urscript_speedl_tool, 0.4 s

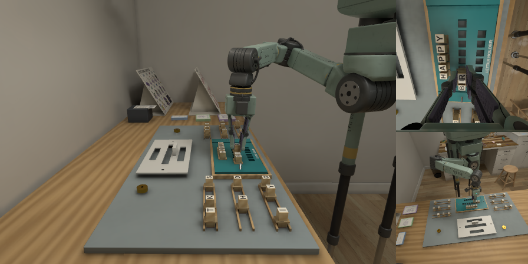R 118 261 722, -3 100 0, 100 3 -3, 17. Base. Camera 340, 0 30 95, 100 2 0

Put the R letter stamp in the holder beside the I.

speedl(in_tool([0.000, 0.001, 0.004, 0.00, 0.00, 0.00]), a=5)
rq_move(230)
set_base([0.000, 0.000, 0.000])
